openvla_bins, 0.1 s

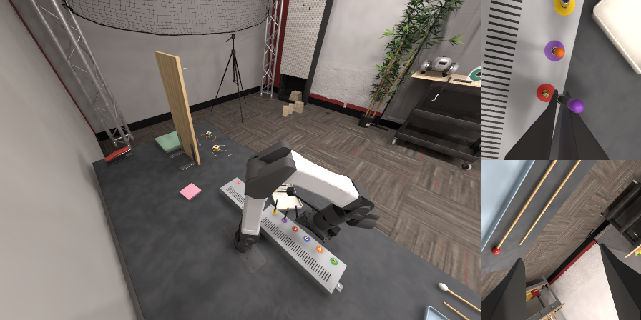R 600 390 281, 59 22 78, -15 -91 38, 75. L 214 221 619, -19 59 78, 73 -45 51, 8. Camera 656, 0 -77 -64

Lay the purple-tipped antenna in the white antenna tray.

128 128 128 128 128 128 255 131 119 141 114 125 103 0
